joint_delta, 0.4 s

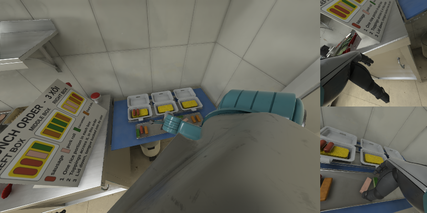R joints -22 27 -9 132 -17 -87 93, 308 -335 56, 23 10 -97, 40 -91 0, 41, tips 15 8 125, 15 86 125, 6 43 74. L joints -29 21 -8 135 -1 -65 23, 280 237 41, 0 0 -100, -100 0 0, 96, tips 15 12 123, 21 -106 124, 4 -106 125. Torso joints 425. Base. Head -48 49. Camera 86 -57 628, 44 -48 -76, -74 -67 0

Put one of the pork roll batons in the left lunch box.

R504495496487496512504501t500500499i500500500m500500499 B500500500
